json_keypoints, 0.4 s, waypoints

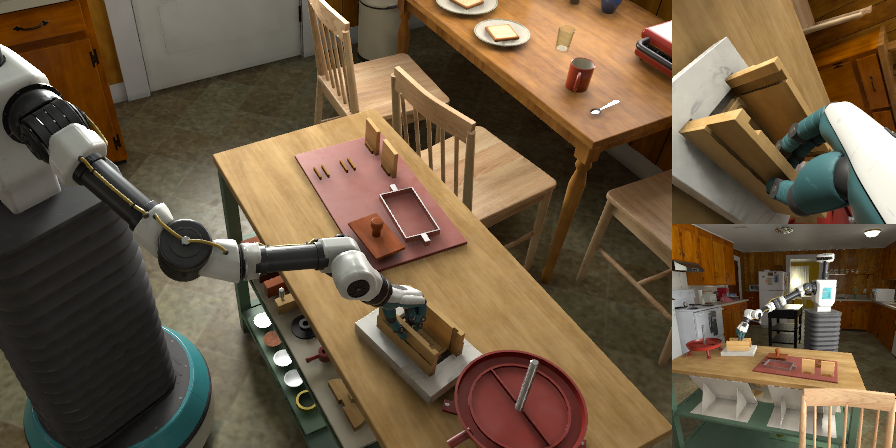R 364 -788 90, -6 -38 -92, 99 -11 -2, 8, tips 14 35 125, 23 58 126, 6 57 125, -10 42 57, -22 42 52. Base. Camera -374 -1288 1244, 52 50 -69, 70 -72 1
{"arm": {"points": [371.4, -742.5, 200.6, 350.0, -786.7, 90.2, 377.8, -789.8, 89.6], "thumb": [14.3, 34.6, 124.9], "index": [23.1, 57.8, 125.5], "middle": [6.0, 57.4, 125.4], "ring": [-10.3, 42.5, 57.1], "little": [-22.1, 41.7, 52.1]}, "base": [0.0, 0.0, 0.000]}

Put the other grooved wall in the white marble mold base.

{"arm": {"points": [371.7, -742.9, 200.3, 346.4, -786.4, 89.9, 382.1, -790.4, 89.1], "thumb": [14.4, 29.7, 125.1], "index": [23.3, 63.1, 125.5], "middle": [6.1, 61.6, 125.5], "ring": [-10.6, 41.9, 57.8], "little": [-21.7, 41.7, 52.0]}, "base": [-0.2, 0.1, 0.000]}
